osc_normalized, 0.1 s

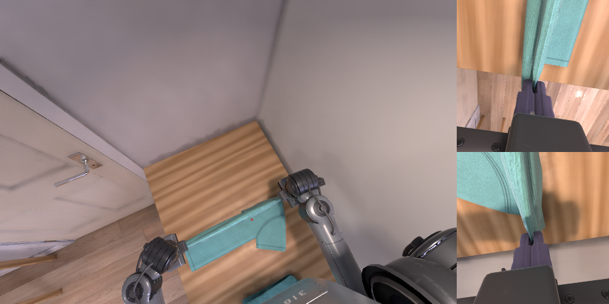R 234 -274 167, -2 -1 -100, 100 0 -2, 4. L 231 156 167, -2 0 -100, -100 1 2, 4. Base. Camera 211 -24 959, 33 -16 -93, -43 -90 0

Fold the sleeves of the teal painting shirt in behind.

[0.027, -0.002, -0.031, -0.005, 0.009, -0.001, 1.00, 0.024, -0.002, -0.032, -0.003, 0.010, 0.000, 0.89, 0.000, 0.000, 0.000]
